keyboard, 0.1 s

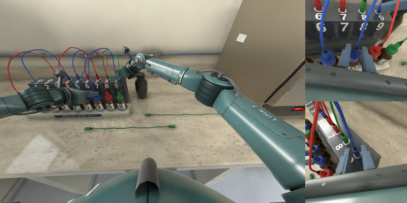R -200 271 535, -77 51 39, 45 0 89, 23. L -302 310 417, 28 50 82, 95 -1 -32, 23. Base. Camera 462, 0 66 75, 100 0 0

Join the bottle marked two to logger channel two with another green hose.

R> d4 r4 s2 L> a1 r4 s5
